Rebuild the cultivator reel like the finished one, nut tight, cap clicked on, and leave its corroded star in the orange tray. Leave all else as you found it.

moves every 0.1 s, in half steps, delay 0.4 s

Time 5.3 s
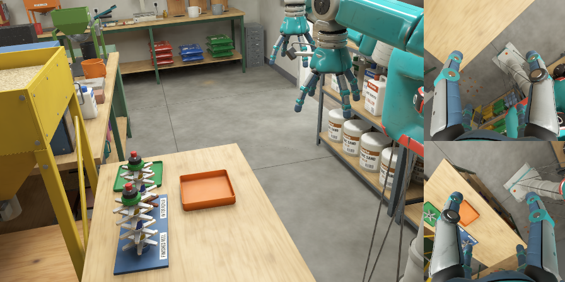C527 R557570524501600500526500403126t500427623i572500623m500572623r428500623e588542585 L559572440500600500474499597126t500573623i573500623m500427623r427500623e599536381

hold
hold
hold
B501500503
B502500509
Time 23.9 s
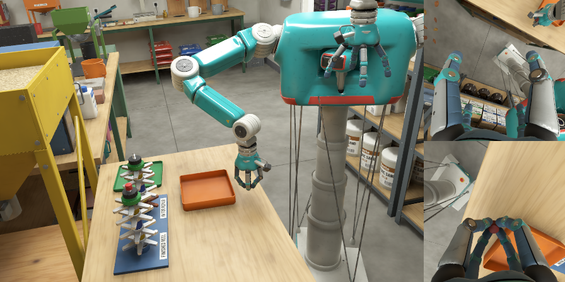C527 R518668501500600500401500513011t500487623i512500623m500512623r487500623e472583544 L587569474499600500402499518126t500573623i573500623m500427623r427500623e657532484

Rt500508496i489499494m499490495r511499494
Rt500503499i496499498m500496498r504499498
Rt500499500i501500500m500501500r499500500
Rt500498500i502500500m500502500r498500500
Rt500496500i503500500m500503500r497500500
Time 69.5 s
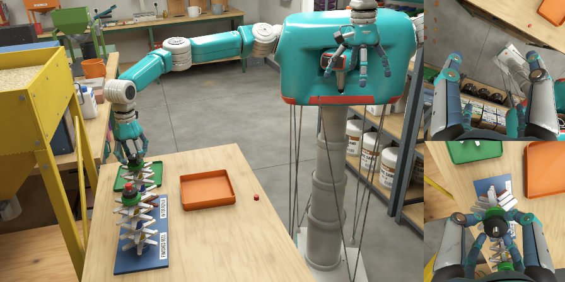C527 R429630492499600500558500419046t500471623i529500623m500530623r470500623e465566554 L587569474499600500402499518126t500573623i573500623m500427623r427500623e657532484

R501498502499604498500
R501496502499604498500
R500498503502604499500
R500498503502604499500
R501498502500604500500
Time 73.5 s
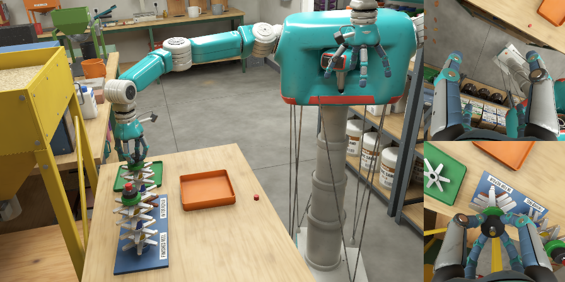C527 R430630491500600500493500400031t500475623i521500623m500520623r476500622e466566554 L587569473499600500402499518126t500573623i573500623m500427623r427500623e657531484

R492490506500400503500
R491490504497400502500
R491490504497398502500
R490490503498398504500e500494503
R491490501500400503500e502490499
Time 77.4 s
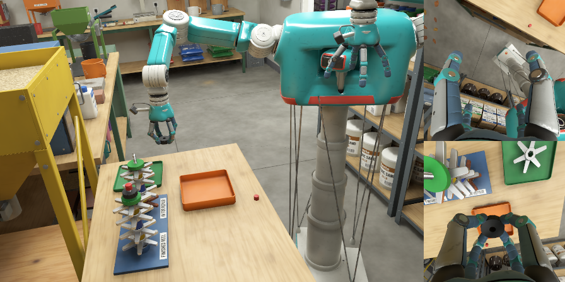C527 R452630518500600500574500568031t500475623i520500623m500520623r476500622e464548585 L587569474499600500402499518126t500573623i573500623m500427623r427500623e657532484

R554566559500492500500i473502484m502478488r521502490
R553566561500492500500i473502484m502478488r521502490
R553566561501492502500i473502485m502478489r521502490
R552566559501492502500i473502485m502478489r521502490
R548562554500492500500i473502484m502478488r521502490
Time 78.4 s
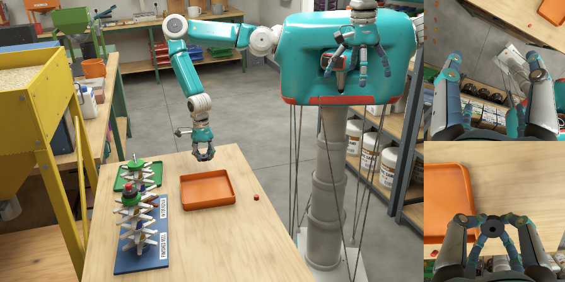C527 R482666550500600500563500578031t500475623i520500623m500520623r476500622e463554589 L587569474499600500402499518126t500573623i573500623m500427623r427500623e657532484

R498516501i473503484m502478489r521503490
Rt500512495i479502489m501483492r516502493
Rt500504498i492501497m501494498r506501498
Rt500499500i501500500m500501500r499500500
Rt500498500i502500500m500502500r498500500
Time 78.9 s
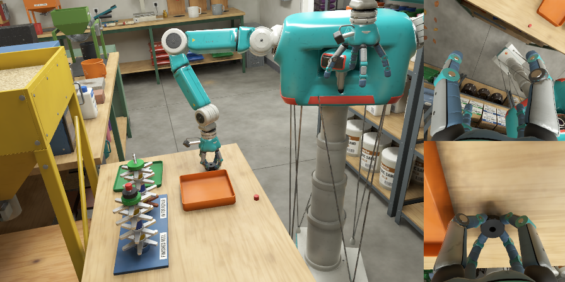C527 R487680555501600500560500580031t500475623i520500623m500520623r476500622e461565587 L587569474499600500402499518126t500573623i573500623m500427623r427500623e657532484

Rt500497500i503500500m500503500r497500500
Rt500496500i504500500m500504500r497500500
Rt500493500i511500500m500511500r493500500
Rt500496500i509500500r495500500
hold
Rr499500501
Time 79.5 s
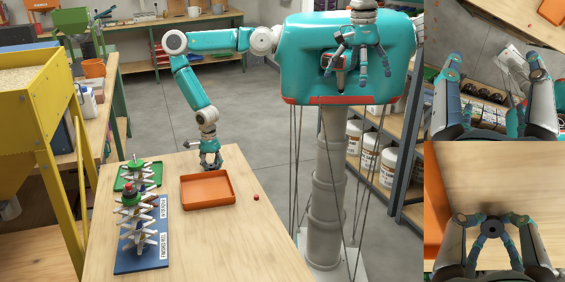C527 R486680555500600500560500580036t500472623i523500623m500522623r473500622e461566587 L587569474499600500402499518126t500573623i573500623m500427623r427500623e657532484

hold
hold
hold
hold
R500498500
hold
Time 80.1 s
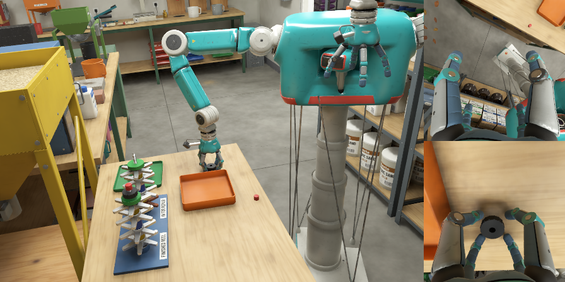C527 R486680555500600500560500580053t500467623i533500623m500533623r467500623e461566587 L587569474499600500402499518126t500573623i573500623m500427623r427500623e657532484

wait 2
R500480500
R500464500
R500456500500502500500
R499456498t500496500i505500500m500504500r495500500
R489460488500508500500t500494500i507500500m500506500r493500500
R477464475500516500500
R463456458500526500500
R453446448499532498500
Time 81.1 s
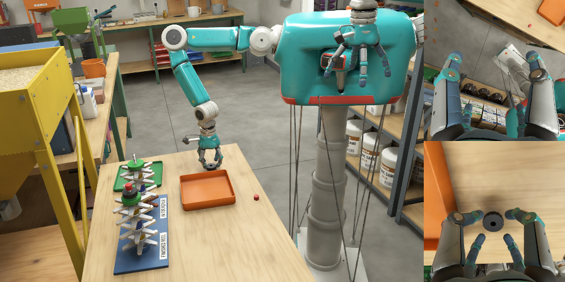C527 R486674555500600500561500579053t500467623i533500623m500533623r467500623e462560588 L587569474499600500402499518126t500573623i573500623m500427623r427500623e657532484

R446440441499536498500
R444438439500538500500
R444438439500538500500
R444438439500536500500
R444438439500536500500
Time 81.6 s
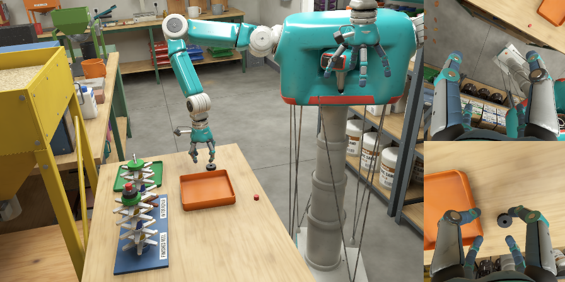C527 R478663546500600500574500567064t500461623i539500623m500539623r461500623e463552589 L587569474499600500402499518126t500573623i573500623m500427623r427500623e657532484

R444438439499538498500
R444438439499538498500
R444438439500538500500
R444438439500538500500
R444438439500538500500
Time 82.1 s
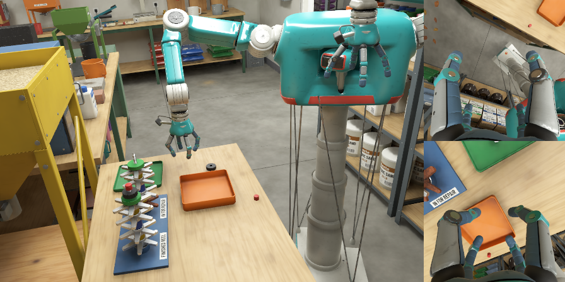C527 R463647529500600500592500538064t500461623i539500623m500539623r461500623e464549587 L587569474499600500402499518126t500573623i573500623m500427623r427500623e657532484

R446440441500536500500
R446440441500536500500
R444440442498536501500
R447442442498536501500
R454454452500532500500e511512433
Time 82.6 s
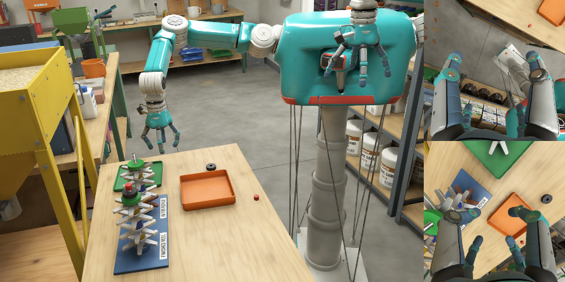C527 R447631512501600500600499503064t500461623i539500623m500539623r461500623e462553579 L587569474499600500402499518126t500573623i573500623m500427623r427500623e657532484

R463472462500528500500e512508437
R474504474501530502500e512512455
R484532484501530502500
R490542493498524501500
R496538501498516501500
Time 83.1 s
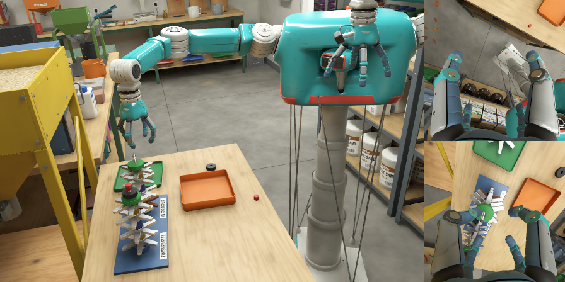C527 R433617496501600500596499471064t500461623i539500623m500539623r461500623e463559562 L587569474499600500402499518126t500573623i573500623m500427623r427500623e657532484

R501522502500508500500
hold
hold
hold
R500496503
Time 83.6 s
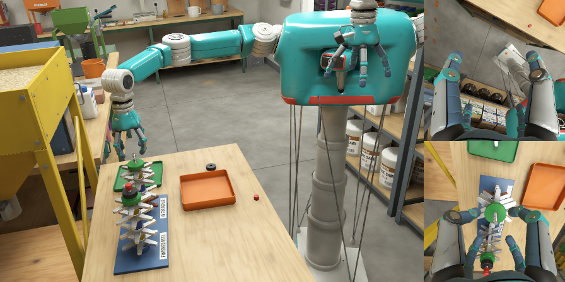C527 R429624492500600500586500450064t500461623i539500623m500539623r461500623e465563555 L587569474499600500402499518126t500573623i573500623m500427623r427500623e657532484

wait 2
R501510502
R500524503
R501536504
R502540503
R502534503
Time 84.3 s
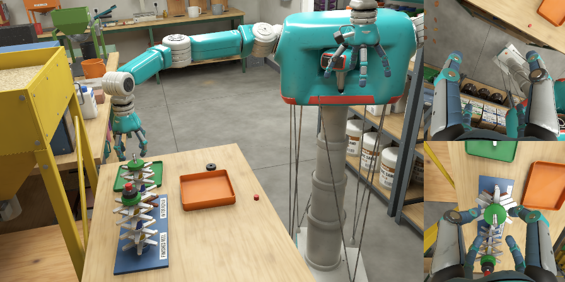C527 R429625492500600500586500449064t500461623i539500623m500539623r461500623e465564554 L587569474499600500402499518126t500573623i573500623m500427623r427500623e657532484

R500522503
R501510502
R501502502
hold
Rt500504500i496500500m500496500r505500500
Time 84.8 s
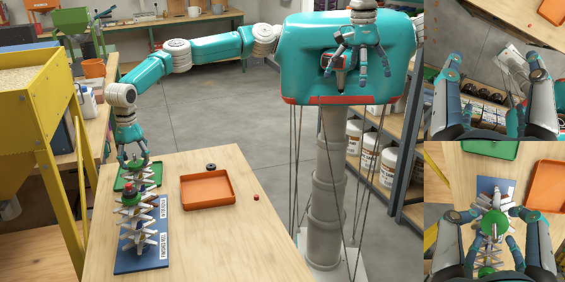C527 R429634492500600500586500449064t500461623i539500623m500539623r461500623e465568554 L587569474499600500402499518126t500573623i573500623m500427623r427500623e657532484

Ri495500500m500495500
Rt500504500i495500500m500495500r505500500
Rt500504500i495500500m500495500r506500500
Rt500504500i495500500m500495500r506500500
Rt500504500i495500500m500495500r506500500
Rt500504500i495500500m500495500r506500500
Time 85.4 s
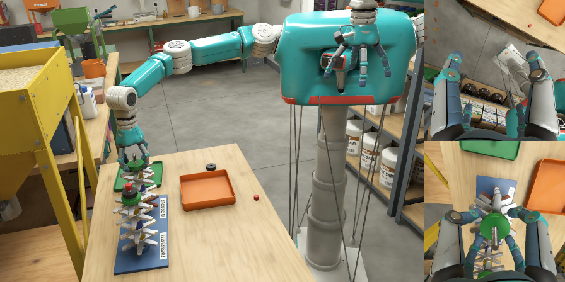C527 R429636492500600500586500449059t500464623i537500623m500536623r463500624e466569554 L587569474499600500402499518126t500573623i573500623m500427623r427500623e657532484

Rt500504500i495500500m500500499r501500499
Rt500504500i500500499r500500499
Rt500503499i494500498m500492498r509500497
Rt500507498i487500496m500484496r516500496
Rt500510496i482500494m500479493r520500493
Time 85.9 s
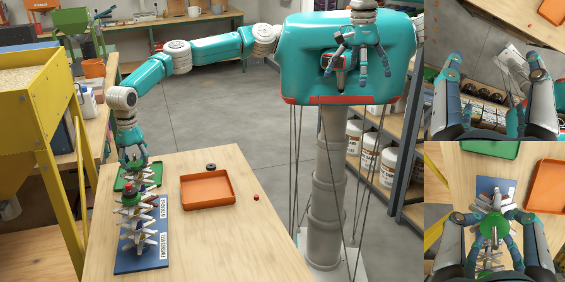C527 R429635492500600500586500449048t500470623i531500623m500531624r470500624e466569554 L587569474499600500402499518126t500573623i573500623m500427623r427500623e657532484

hold
Rt500510496m500482494
hold
hold
R501480502
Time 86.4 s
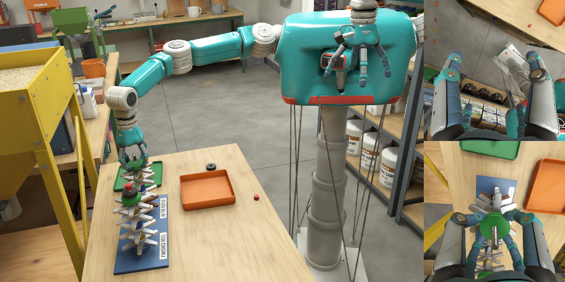C527 R429636492500600500586500449045t500472623i529500623m500530623r471500623e466569554 L587569474499600500402499518126t500573623i573500623m500427623r427500623e657532484

R501462502
R500448503
R500444503
R502450503
R501460502
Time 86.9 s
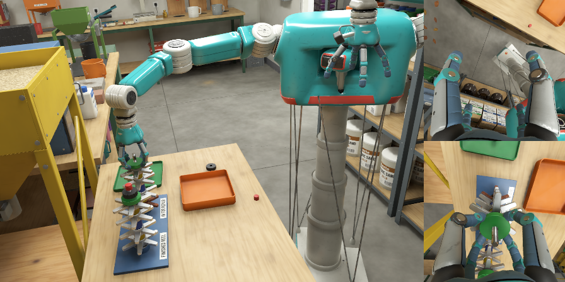C527 R429634492500600500586500449044t500472622i529500623m500530623r471500623e465568554 L587569474499600500402499518126t500573623i573500623m500427623r427500623e657532484

R500476503
hold
hold
hold
hold
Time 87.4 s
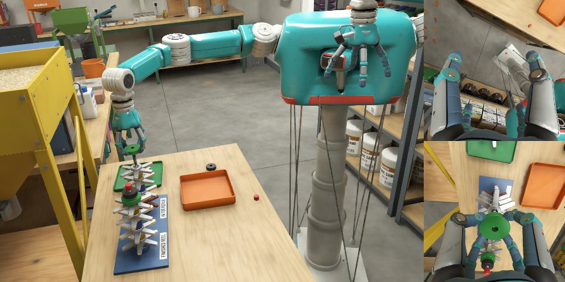C527 R429622492500600500586500449044t500472622i529500623m500530623r471500623e465563555 L587569474499600500402499518126t500573623i573500623m500427623r427500623e657532484

R520490498500504500500
R543482494500508500500
R565480491500512500500i483501494r518501493e496478522
R578482489500514500500i483501494r518501493
R586500486500514500500i483501494r518501494
R584522484500516500500i483501494r518501494
R581544486500516500500i483501494r518501494
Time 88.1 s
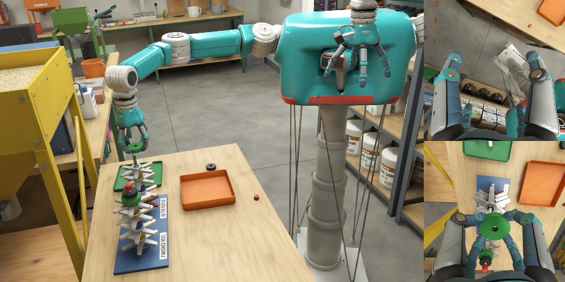C527 R433620491500600500584500446044t500472622i529500623m500530623r471500623e465561557 L587569474499600500402499518126t500573623i573500623m500427623r427500623e657532484

R577558487500516500500i483502494r518502493
R578564486499516498500i483502494r518502493
R578566486499518498500i483502494r518502493
R578566486500518500500i483502494r518502494
R578566486500516500500i483502494r518502494e511532467
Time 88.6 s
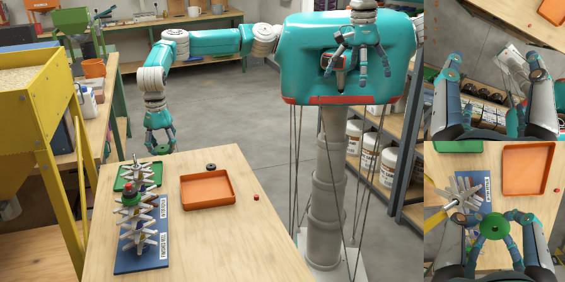C527 R455623487499600500576501435044t500472622i529500623m500530623r471500623e464560559 L587569474499600500402499518126t500573623i573500623m500427623r427500623e657532484

R578566486500516500500i483502494r518502494
R578566486500518500500i483502494r518502493
R580566488500518500500i483502494r518502493
R578566486500516500500i483502494r518502493
R578566486500516500500i483502494r518502494
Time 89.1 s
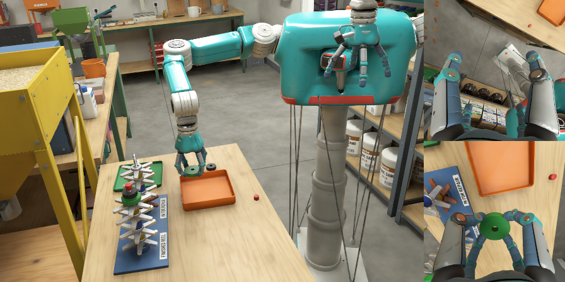C527 R477642483500600500565500424044t500472622i529500623m500530623r471500623e466569553 L587569474499600500402499518126t500573623i573500623m500427623r427500623e657532484

R578566486500516500500i483502494r518502494
R571560489500516500500i483502494r518502494
R562554490500514500500i483502494r518502493
R544552493497510500500i483502494r518502493
R529552496i483502494r518502493
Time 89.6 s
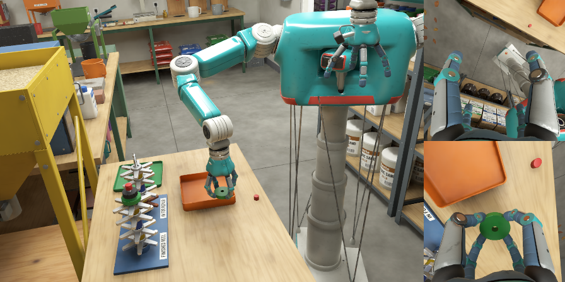C527 R498661479500600500552500415044t500472622i529500623m500530623r471500623e472581542 L587569474499600500402499518126t500573623i573500623m500427623r427500623e657532484

R512544499500502500500i483502494r518502494
R503532500i483502494r518502494e515514490
R500516503i483503494r518503494
Rt500507498i487502496m500486496r514502496
Rt500503499i496501499m500495499r505501499
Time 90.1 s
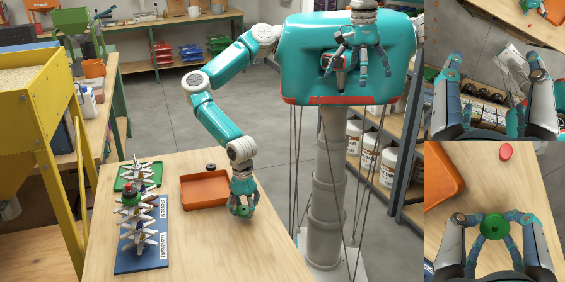C527 R513676477500600500543500410044t500472622i529500623m500530623r471500623e481593535 L587569474499600500402499518126t500573623i573500623m500427623r427500623e657532484

Rt500499500i501500500m500501500r499500500
Rt500498500i502500500m500502500r498500500
Rt500497500i503500500m500503500r497500500
Rt500496500i504500500m500504500r496500500
Rt500492500i508500500m500508500r490500500
Ri506500500r489500499
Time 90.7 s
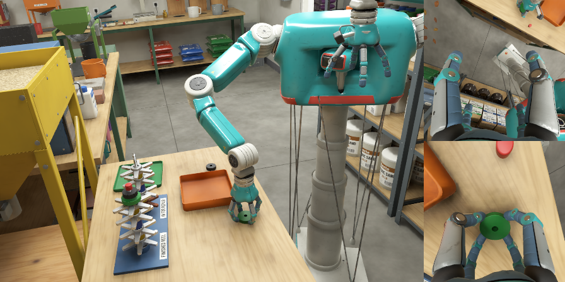C527 R513681477500600500543500410047t500471623i531500623m500531623r470500624e482595534 L587569474499600500402499518126t500573623i573500623m500427623r427500623e657532484

Rt500495500m500506499r490500499
Ri502500500m500502500r496500499
Rr501500500
hold
Rm500499500
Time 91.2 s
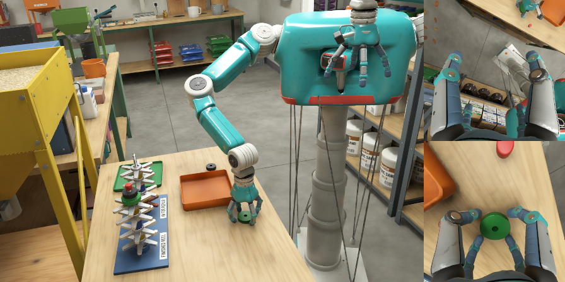C527 R513681477500600500543500410063t500462623i538500623m500539623r460500623e482595534 L587569474499600500402499518126t500573623i573500623m500427623r427500623e657532484

hold
Rr501500500
R501494502
R501480502
R500466500
R498458501
R495458503500502500500
R481460508498506501500
R468462513497508500500
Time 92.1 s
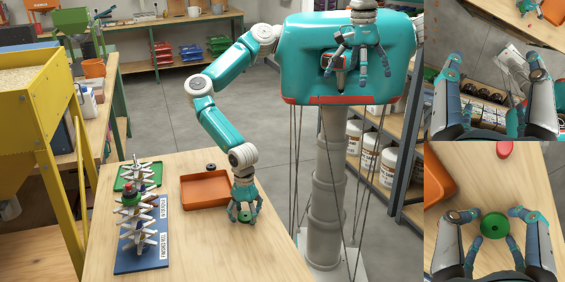C527 R513680477500600500543500410065t500461623i539500623m500539623r460500623e482594534 L587569474499600500402499518126t500573623i573500623m500427623r427500623e657532484

R446454521496512501500
R430444525497516502500t500504500i496500500m500496500r504500500
R422438528497520502500t500511500i488500500m500488500r512500500
R420436530495520503500t500511500m500488500r512500500
R419434528494520502500t500511500i489500500m500488500r512500500
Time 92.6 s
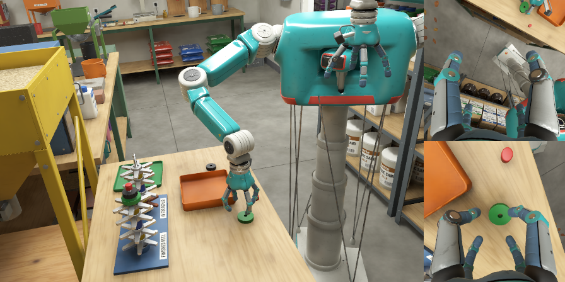C527 R509670478500600499540499408065t500461623i539500623m500539623r460500623e477588538 L587569474499600500402499518126t500573623i573500623m500427623r427500623e657532484

R419436528494520502500t500502500i496500499m500495499r504500499
R418438529497520502500t500506498i490500497m500490497r509500497
R418440529497520502500t500501500i498500500m500498500r501500500
R414442531495520503500t500505499i494500498m500493498r506500498e486450546 Le500500500
R412446531495520503500t500500501i502500501m500502501r499500501
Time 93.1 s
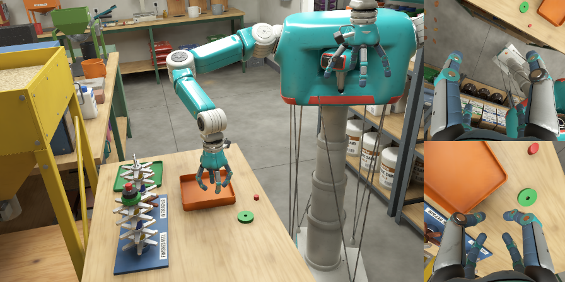C527 R488654484497600495523496403042t500473623i528500623m500528623r472500623e467576552 L587569474499600500402499518126t500573623i573500623m500427623r427500623e657532484

R412452531496520505500t500501500i497500500m500497500r503500500
R412456531498520504500t500499501i502500502m500503502r498500502
R412460531497520502500i502500501
R418464529495518503500
R437472522498514504500
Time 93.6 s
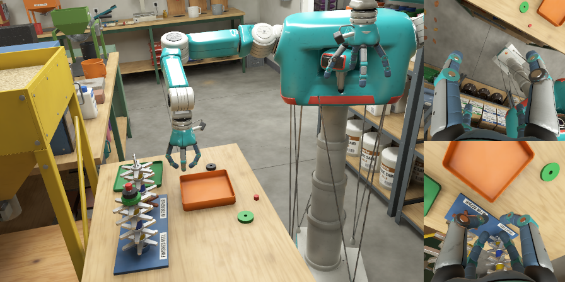C527 R465639492493599492505492400030t500478622i521500621m500521622r478500621e463563565 L587569474499600500402499518126t500573623i573500623m500427623r427500623e657532484

R457480516500508503500m500501500
R479488508
hold
R501498502500502500500
R501498502
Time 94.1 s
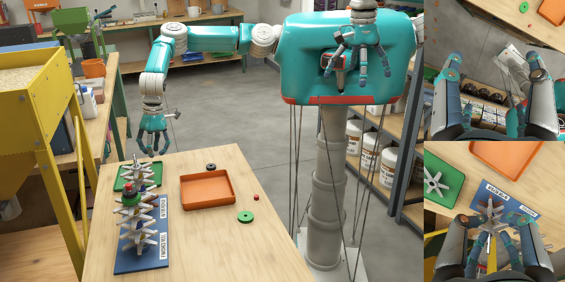C527 R443629499488599491488489401033t500476623i524500623m500523623r476500623e462557573 L587569474499600500402499518126t500573623i573500623m500427623r427500623e657532484

hold
hold
R500520500500498500500
R499542498500496500500
R497548500
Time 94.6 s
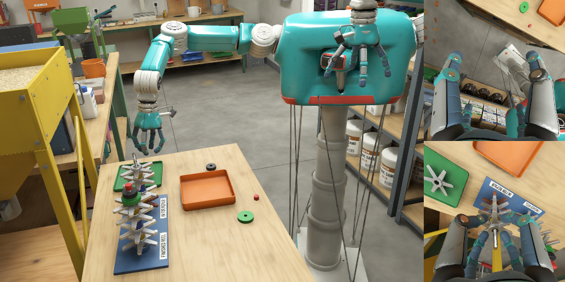C527 R440628500487599491486489402034t500476623i524500623m500524623r476500623e462556574 L587569474499600500402499518126t500573623i573500623m500427623r427500623e657532484

R497542500498498501500
R498524501
hold
R500496500500500500500
hold
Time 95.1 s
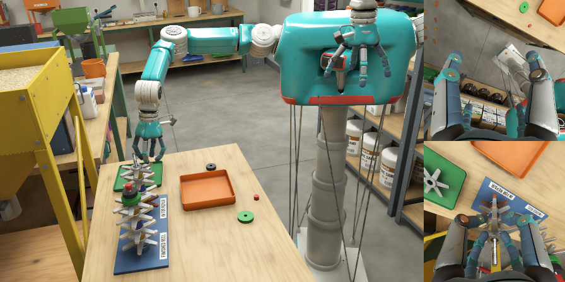C527 R439637500488599491488489401034t500476623i524500623m500524623r476500623e462560572 L587569474499600500402499518126t500573623i573500623m500427623r427500623e657532484

hold
hold
R497496500
R492498496500498500500
R491498494
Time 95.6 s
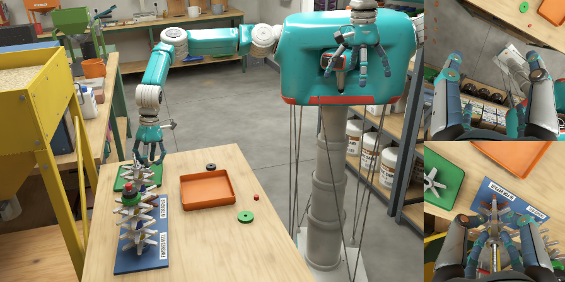C527 R439639499487599490488489401034t500476623i524500623m500524623r476500623e462561571 L587569474499600500402499518126t500573623i573500623m500427623r427500623e657532484

R492498496500498500500t500504500i496500500m500495500r504500500
R496500498t500505500i495500500m500494500r505500500
R500504500t500505500m500494500r505500500
R498504501t500505500i495500500m500494500r505500500
R500504503t500505500i495500500r505500500
Rt500502500i497500500m500498499r501500500
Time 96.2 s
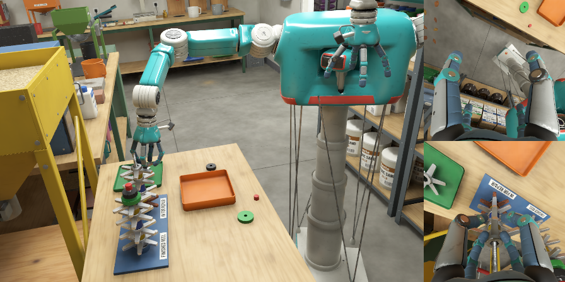C527 R438639498488599490489489401032t500477623i523500623m500523623r477500623e462562570 L587569474499600500402499518126t500573623i573500623m500427623r427500623e657532484

Rt500507496i489500494m500486493r512500494
R500500503498500504500t500514491i479500487m500476485r523500486
R500498503494500509500t500516490i477500485m500473483r526500484
R501496502491500511500t500516490i476500485m500472481r527500482
R502494503489500513500t500517489i476500484m500470479r529500480
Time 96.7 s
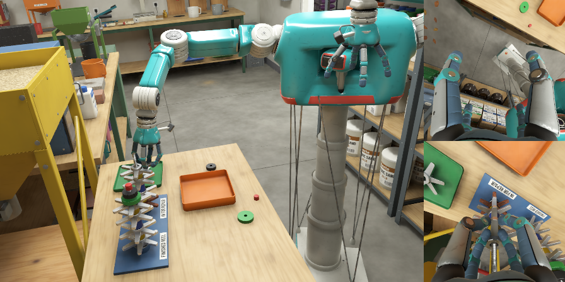C527 R437640498487599490490489401020t500484623i517500623m500518624r482500624e462563570 L587569474499600500402499518126t500573623i573500623m500427623r427500623e657532484

R501488502491500509500i476500484
R501484502495500506500t500514492i479500487m500473483r526500483
R501486502
Rt500517490i476500484m499470479r529500480
hold
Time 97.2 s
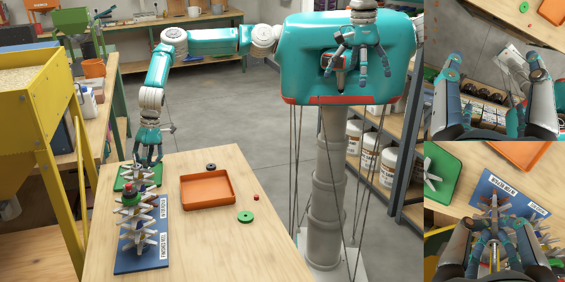C527 R437640498480597485491483402015t500487621i514500621m500516623r484500622e462561573 L587569474499600500402499518126t500573623i573500623m500427623r427500623e657532484

hold
hold
R500476500t500510494i484501491m499478487r522501487
R500452500i484501491m499478487r522501487
R500430503502500496500t500512493i483501490m499476485r523501486
R501424504505500494500t500511494i484501491m499478486r522501487
